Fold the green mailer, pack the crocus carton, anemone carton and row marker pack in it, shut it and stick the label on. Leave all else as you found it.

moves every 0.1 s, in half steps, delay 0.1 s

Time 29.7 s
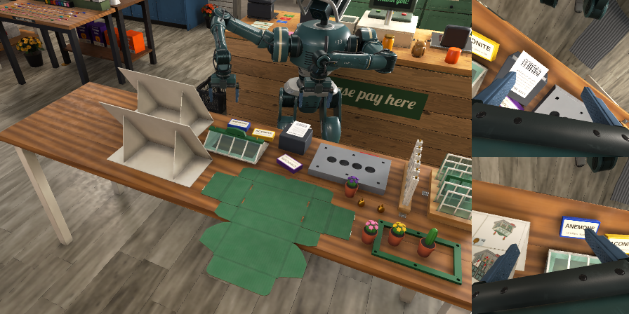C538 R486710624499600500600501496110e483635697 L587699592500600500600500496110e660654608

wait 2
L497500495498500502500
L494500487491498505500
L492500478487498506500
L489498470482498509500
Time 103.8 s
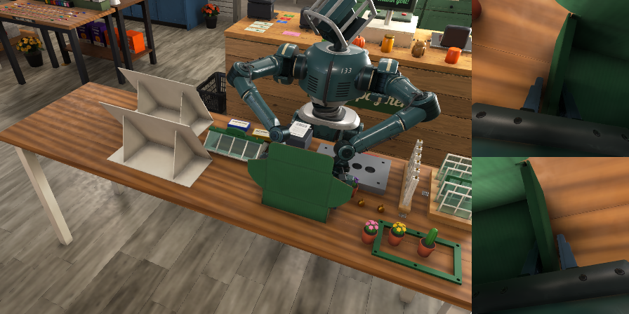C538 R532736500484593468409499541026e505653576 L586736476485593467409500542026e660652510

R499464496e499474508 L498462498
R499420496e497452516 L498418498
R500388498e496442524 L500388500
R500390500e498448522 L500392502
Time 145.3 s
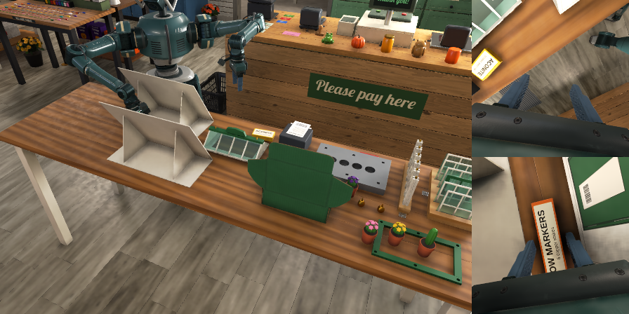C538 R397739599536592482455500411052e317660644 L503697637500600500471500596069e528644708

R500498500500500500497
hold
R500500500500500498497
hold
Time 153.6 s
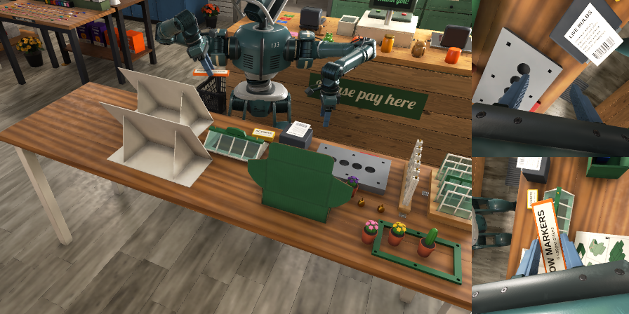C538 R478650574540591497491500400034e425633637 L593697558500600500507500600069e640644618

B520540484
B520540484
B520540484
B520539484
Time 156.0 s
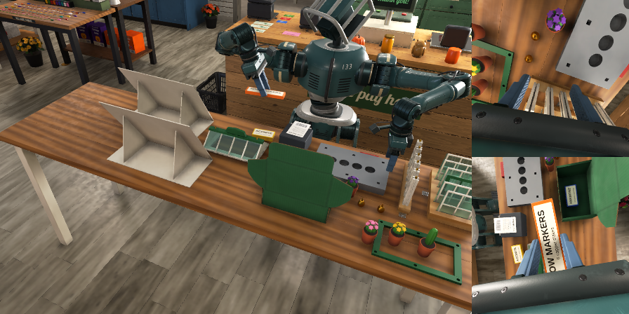C538 R528650532538591487467500406034e493633606 L635697489500600500532500595069e696644534

B509518493
B508517493
B508515494
B507513495
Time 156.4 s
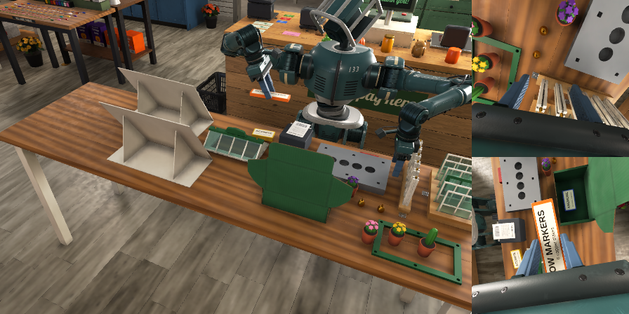C538 R531650528538591486464500407034e498633603 L638697482500600500534500594069e700644525

B506512495
B505511495
B504509496
B504508497
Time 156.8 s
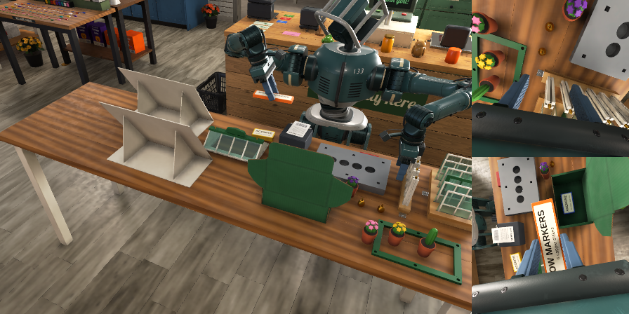C538 R534650525538591485463500407034e503633600 L640697477500600500535500594069e703644519

B503506498
B502504498
B501502499
hold
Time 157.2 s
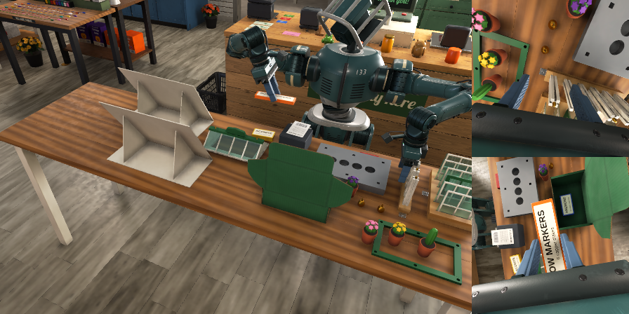C538 R535650524538591485462500407034e504633599 L640697476500600500536500593069e704644517

hold
R513526486
R526554470
R534578459500502500500
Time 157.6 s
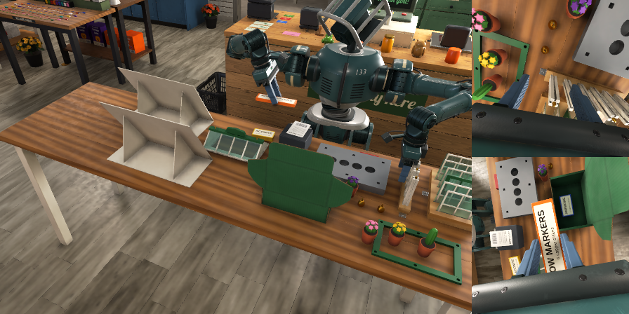C538 R537654522538591485462500407034e504633598 L640697476500600500536500593069e704644517

R539588452
R542594448500504500500
R544598447e511530459
R546602445500504500500e516530458
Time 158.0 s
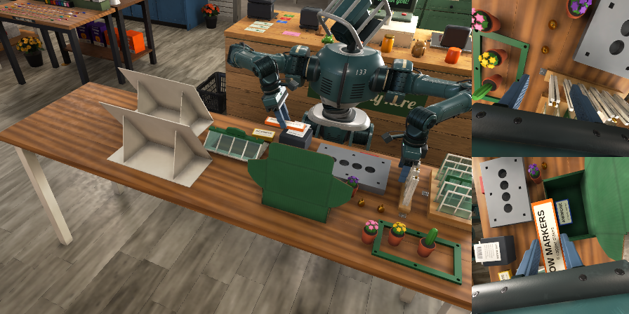C538 R545673511537592485461500408034e505640591 L640697476500600500536500593069e704644517

R544600445e521532453
R542592448498504498500e523534453
R539586452
R534578457498504500500
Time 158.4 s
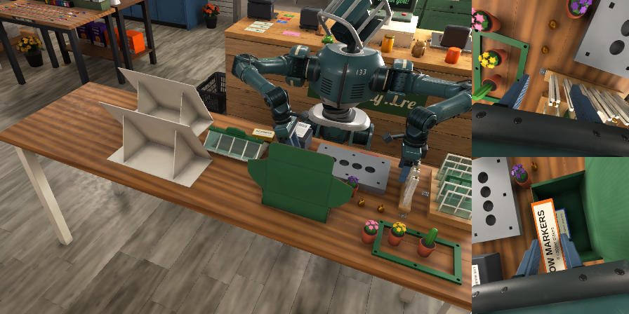C538 R556697498537591483459500409034e510649578 L640697476500600500536500593069e704645517

R529568464
R526556470500502500500
R521544475500502500500
R511526486
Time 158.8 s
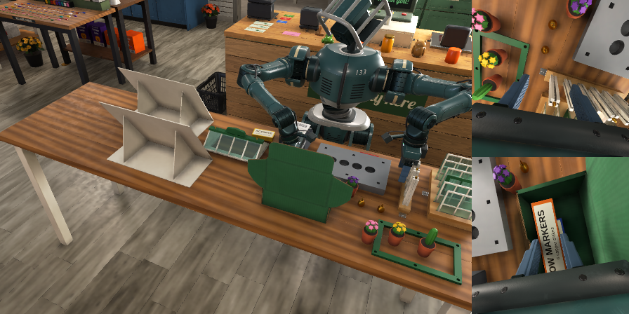C538 R561709492537591483457500410034e514654572 L640697476500600500536500593069e704645517

hold
hold
R500498500
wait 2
R502524500
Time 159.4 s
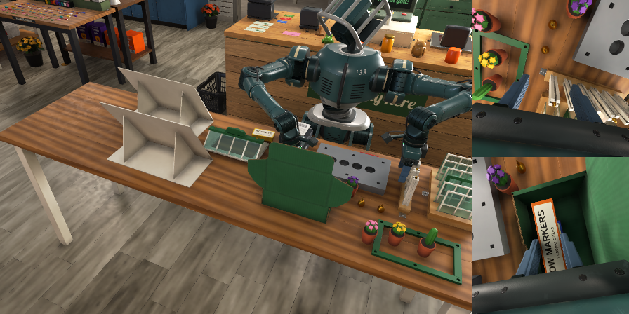C538 R562711491537591483457500410034e516655571 L640697476500600500536500593069e704645517

R504550499
R502560500
R500552500
R500542500
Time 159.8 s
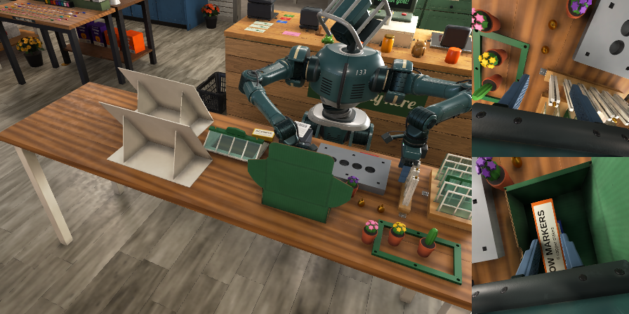C538 R562719491537591483457500410034e516660570 L640697476500600500536500593069e704645517

R502534500500500500515
R500518500
R500506500
hold
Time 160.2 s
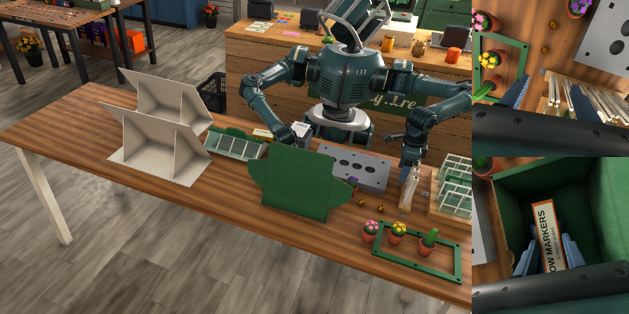C538 R562726491537591483457500410044e516663569 L640697476500600500536500593069e704645517

R500492500
R500452500
R500414500e499450508
R500434500
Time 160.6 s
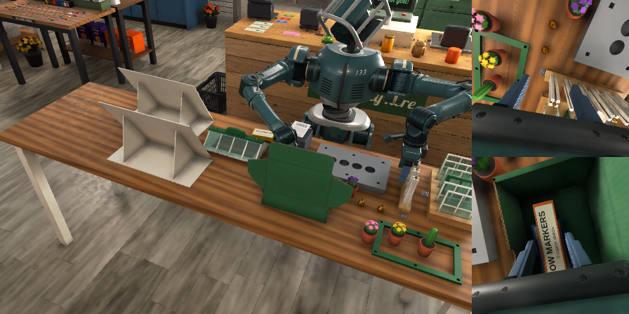C538 R562723491537591483457500410049e516661570 L640697476500600500536500593069e704645517

R500478500
R500500500
hold
R495496503500500500497 L494498497500500500497
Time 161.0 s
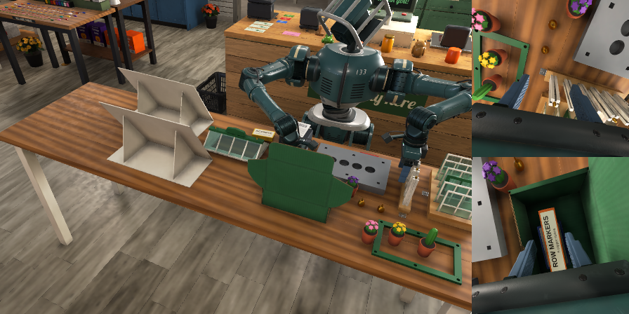C538 R562714491537591483457500410049e516656570 L640697476500600500536500593069e704644517

R472480511500500502500 L468490484499502504500
R446460521497500504500 L437480468498504510497
R419442530497500508497 L408472457500504514500
R407434534496502509500 L393468449499506518497
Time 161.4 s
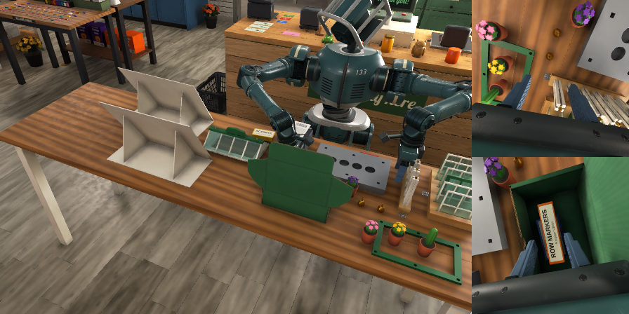C538 R556709493535592482457499410046e513654574 L634695472497600499537502593063e698644515

R400428537496502511497 L388466446496506520500
R398426539496500511500 L390466446496506520497
R398428525496500511497 L401470452496508522500
R402436505498500512500e499472518 L414474456494508521497
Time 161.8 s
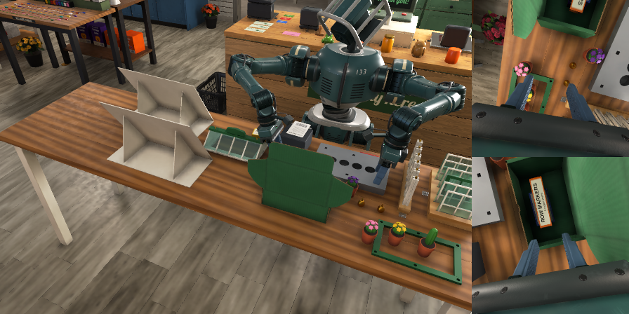C538 R532692502527594478456492410037e504646588 L608687460481598499541509591057e671645510

R417454475498500514497 L429480463495504517500
R436470450496500511500 L444484472498502512497
R454488439496500509500 L467490482499502506500
R469498444 L489496492498500502497
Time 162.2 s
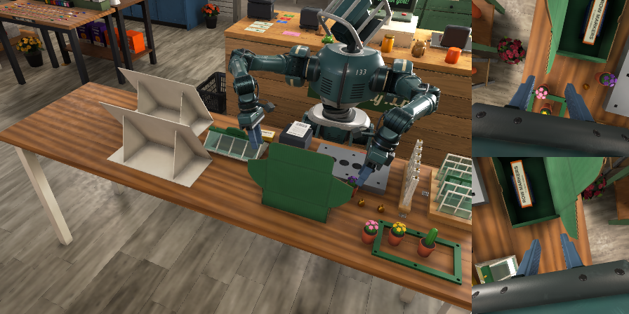C538 R517683497520595476457486411034e507644584 L595683453471596498542515589051e656646512

R488500467499500504500
R498500487 L502500500500500500497
hold
L498500500500500500497
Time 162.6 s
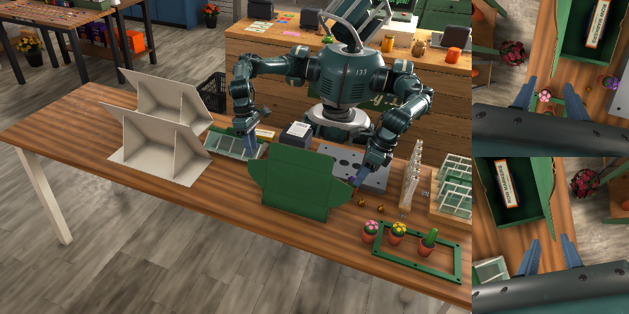C538 R513682490517595475458485411034e513644576 L593683453470595498543516589045e654646513

hold
L500500500500500500497
hold
R500504500500500500490 L500502500500500500485
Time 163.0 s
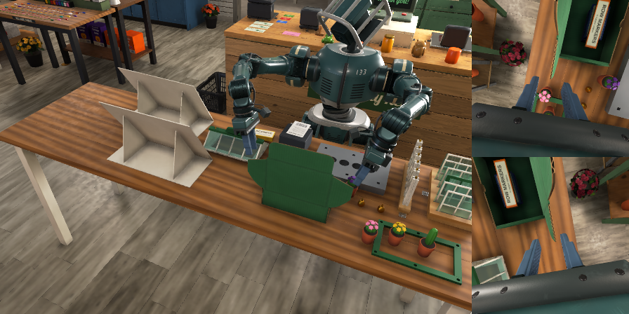C538 R513683490517595475458484411034e513644577 L593683452470595498543516589039e653646513

R503516496 L496516501
R506530491 L492530501
R506536489 L490536500
R506536491 L490536498
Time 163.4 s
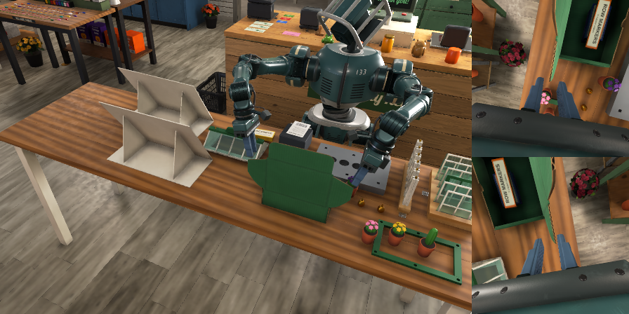C538 R513686489517595475458484411024e513646576 L592686453470595498543516589024e654648512

R505532493 L492532499
R507526495500500500476 L494526501500500500476
R508516503 L499516508
R508504514 L505504515
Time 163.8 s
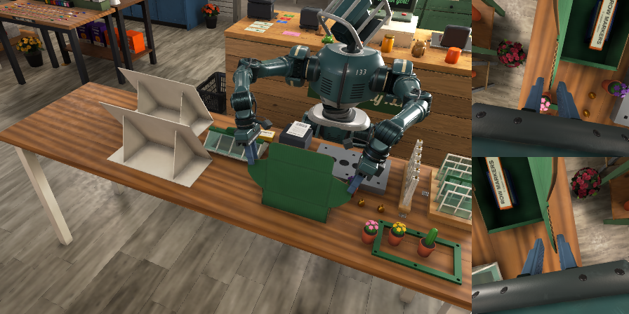C538 R515693487517595475458484411015e513649576 L590693453470595498543515589014e655651511

R508500522 L509500520
R510500522500504500500 L509500520500496502500
R512502522499524496500 L510502524501474504500
R514504525497548493500 L510502526503452507500e567476500
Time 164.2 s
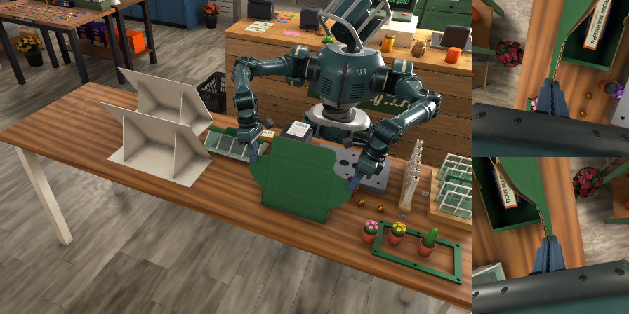C538 R516694491517595475457484411002e509648579 L592694456470595497541516590002e662650510

R518502526495558491500 L507502528503444509500e560476503
R520504524497560491500e483478538 L503502529502440511500
R523504518497560491500e491476529 L501504529504438511500
R525504517498560489500e496476522 L497502528505440509500
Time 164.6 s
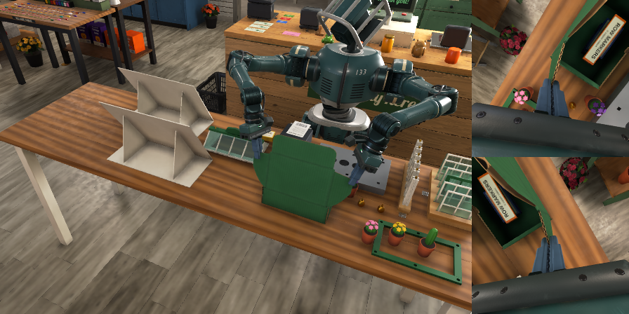C538 R520694496510593466425484436002e504645589 L593695463467594487503515599002e675646510

R526504515498560489500e500480512 L493500527503440509500
R528504511498560489500e505480505 L489502527502440511500
R529506509498560489500 L487502526504440511500
R532506506498560489500 L483502525504440511500
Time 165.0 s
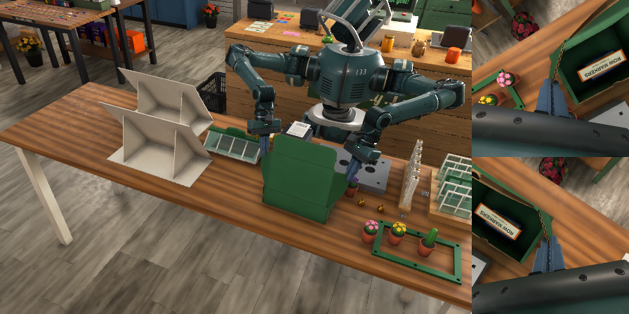C538 R525695499499591460404488475002e504640592 L592695469470592475459511591002e678641512

R532506504494558491500 L481502525500440512500
R532510506489558492500 L481506525495442515500
R533514508483554495500 L485510528489446518500
R530520512476546498500 L491516529482454523500
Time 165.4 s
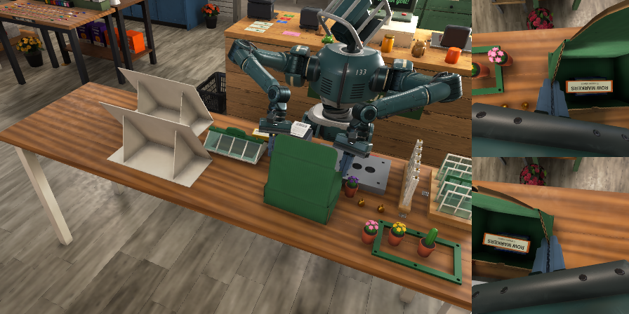C538 R532696500486589456402494519002e507635590 L589696474475590463423505564002e674636514

R525528517469532503500 L497524528473468524500
R520534522464518508500 L503530527466482522500
R514542525461508511500 L508538526462492522500
R510546524461504513500e494530487 L508542522460496521500e490520490
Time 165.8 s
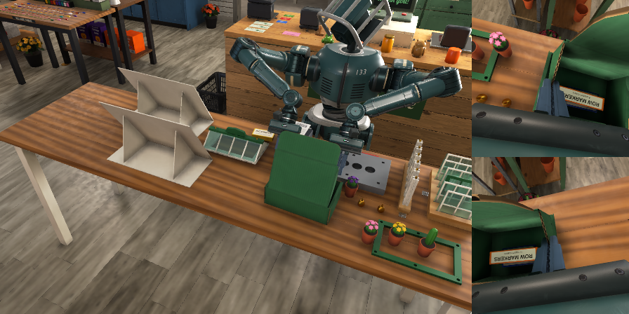C538 R537701503471575441410499543002e508634589 L588701480473576441410500543002e673632515

R509546518465502514500 L507542516462498520500
R505544515469500513500 L506538511465500516500
R505530509482500507500 L503524507478500510500
hold
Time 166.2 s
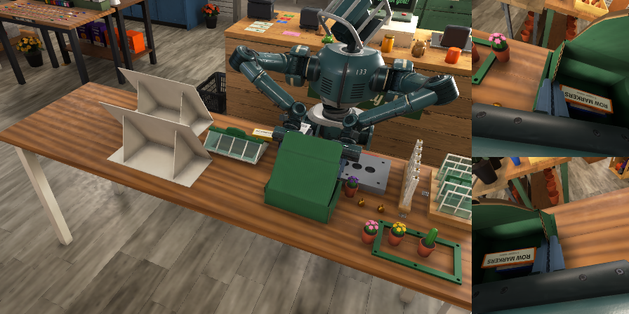C538 R540710507461548421410501544002e508644584 L590711485463549421409499542002e670641512

R500508500503498496500
hold
hold
R500506500 L498500498500498500516
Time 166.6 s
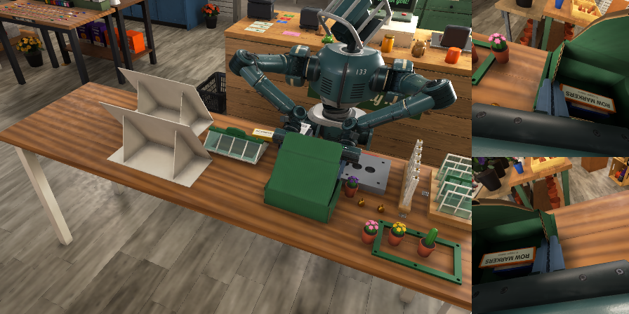C538 R540710507461546420410501544002e507644584 L590711485462548421409499542002e670641511

hold
hold
hold
L501498504
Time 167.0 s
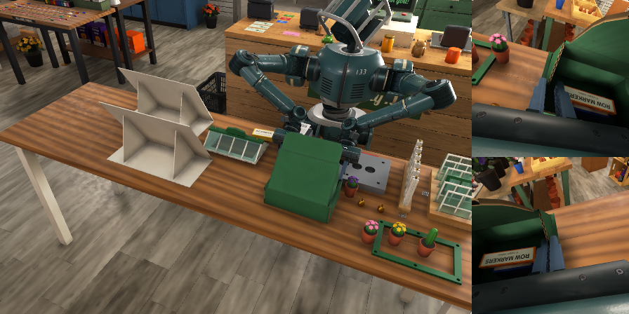C538 R540710507462547420410501544002e507644584 L590711485463548420409498541018e669641511

L515480531e509478508
L529464554501502496500e518462513
L543464534497508485500e536456516
L553472499493518468500e557456520
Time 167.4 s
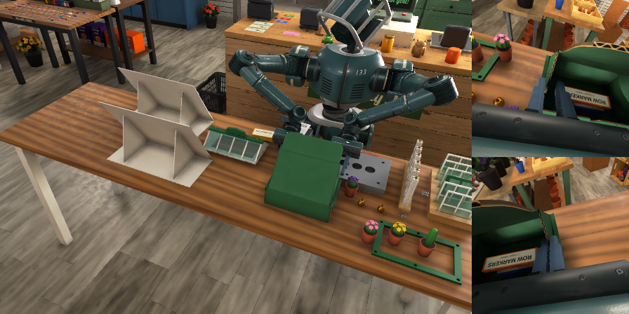C538 R540710507462547420410501544002e507644584 L594706493463549421410501543018e673635514

L562474481491532448500e586468521
L567464479488542433482e596468529
L551446485485550426500
L530430493485556424500
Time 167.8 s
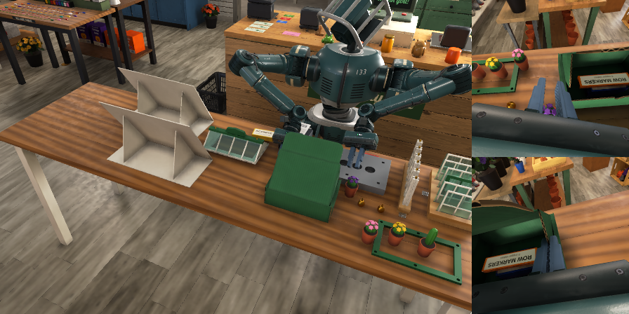C538 R540710507462547420410501544002e507644584 L606700489465556425426532559014e688629518

L506422499486556428500
L489422506488556433500
L476426512487556435500
L467430514489558437500e480464535
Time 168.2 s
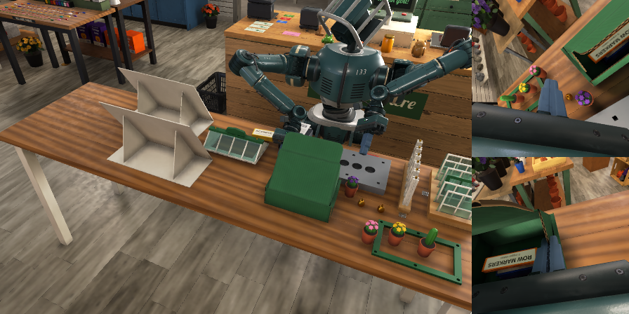C538 R540710507462547420410501544002e507644584 L609684489467566433482565573000e692612533

L454446520491562437500e479500494
L438466528491566437500e458510476
L427484532490570439500e434504482
L421496533492572442500e423502488
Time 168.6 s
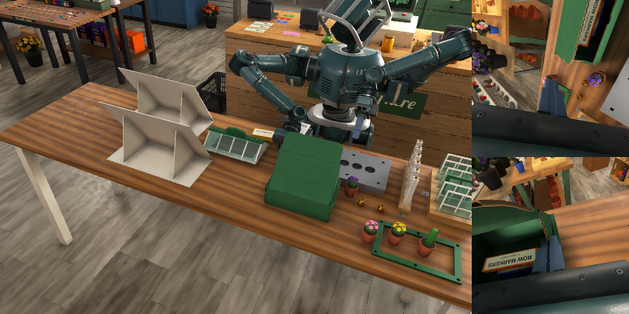C538 R540710507462547420410501544002e507644584 L599672494472576441545565562000e686609534

L421502535492574444500
L421502533493576446500
L423502533495578448500
L425504531497578451500
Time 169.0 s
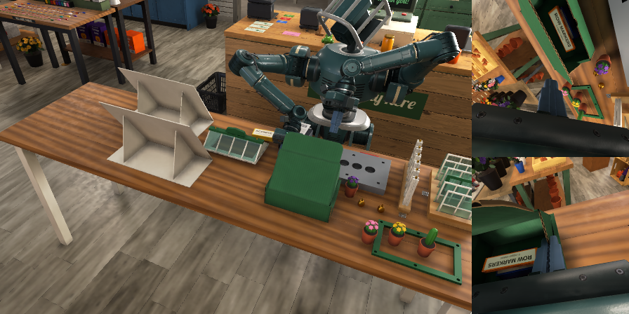C538 R540710507462547420410501544002e507644584 L582671501476584451591537520000e668610532

L432506529496578455500
L441510526497576461500
L456520519499554473500e451522499
L472530511
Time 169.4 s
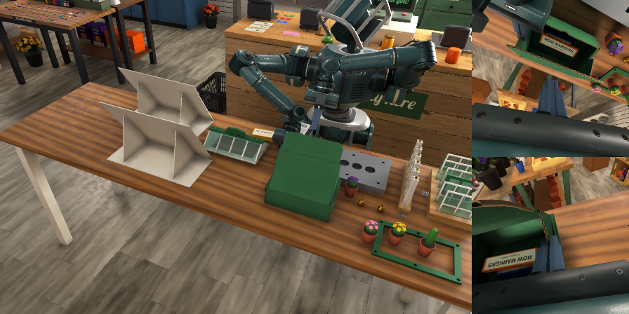C538 R540710507462547420410501544002e507644584 L567673508481591462593504464000e652617529

L485524505
hold
L500502498
L500500498500502500500
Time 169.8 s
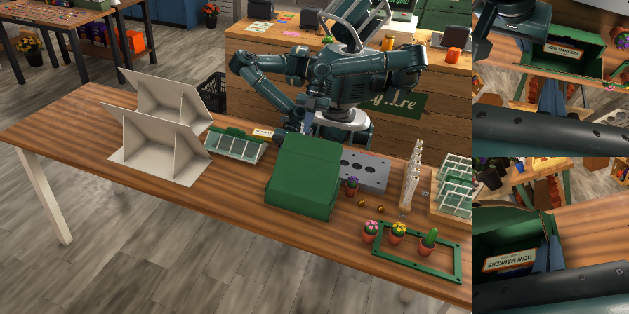C538 R540710507462547420410501544002e507644584 L563677510482591463589500455000e648619530

hold
hold
L503510515507498497500
L505520527513498494500
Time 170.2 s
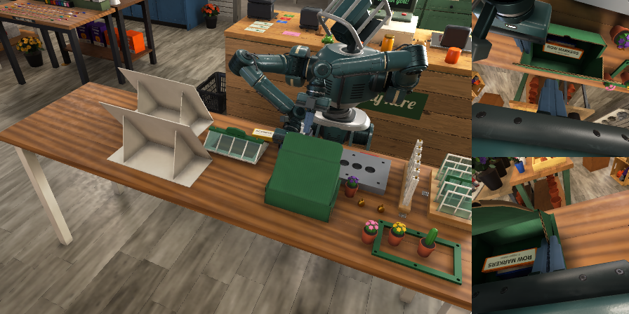C538 R540710507462547420410501544002e507644584 L563677509482591464589500455000e648619529

L499524516513498494500
R496506499504500499516 L495520495511500494500
hold
hold
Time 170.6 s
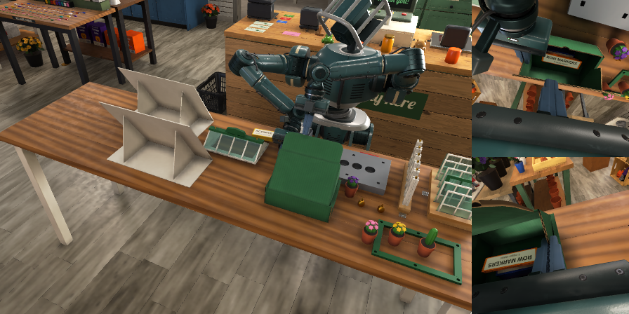C538 R540710508462547420410501543005e507644584 L563681512486595472590500455000e646622528

hold
R501496504
R515480531e501482508
R520464556503500496500e493470527
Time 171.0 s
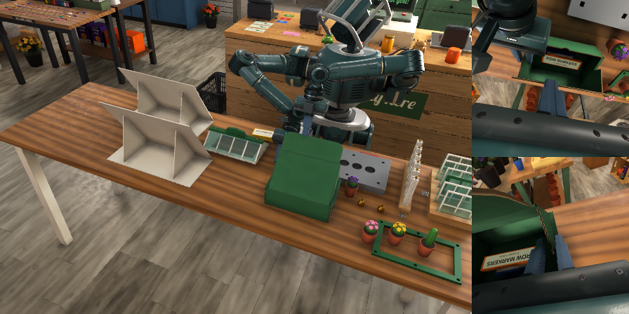C538 R540711508462548421410501543018e507644585 L563681512486595473589500455000e645622528

R494466548515496482500e462484577
R457478525528492466482e438510619
R431480510534488457500e437526637
R423478500532488457500e458532610
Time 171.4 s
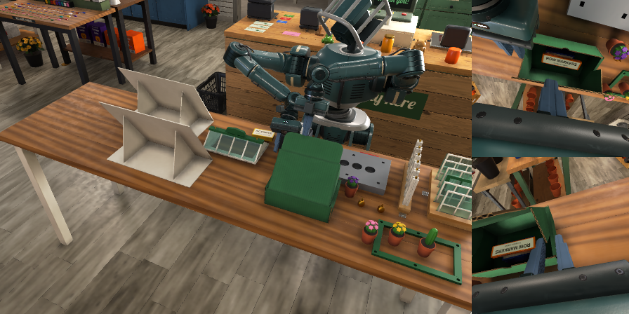C538 R536704517475565428409510541010e496643607 L563681512486595472589500455000e645622528

R428490469532488457500e479530547
R440508437532486457500e496534479
R457518421532486459500
R471522422529488461500
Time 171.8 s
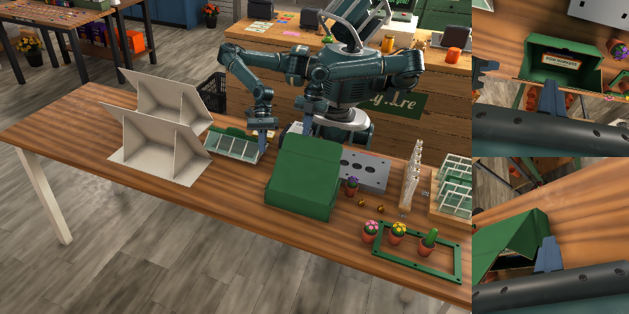C538 R523703511501582443412528538000e494648611 L563681512486595472589500455000e645622528

R479522425525490464500
R481522434522492469500
R484518444519494475500
R490510466511496484500
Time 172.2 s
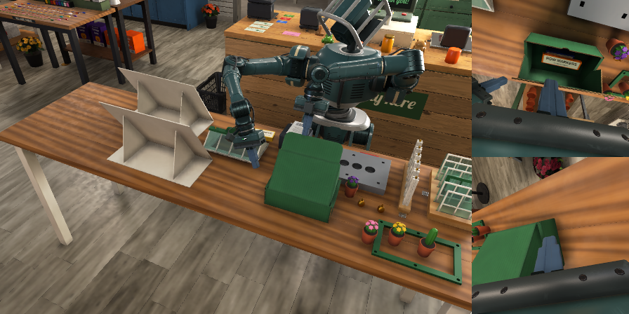C538 R517707495528588461418543539000e500655591 L563681512486595472589500455000e645622528

R494504487
hold
hold
R528508470
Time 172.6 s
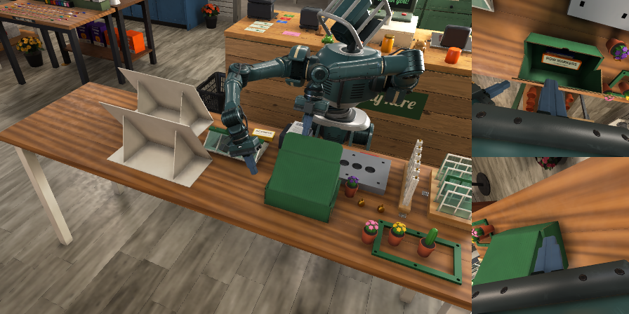C538 R516708491535587466421547539000e504658584 L563681512486595472589500455000e645622528

R558518439500500500500
R572526425
R569528431 L500502498
R565534444
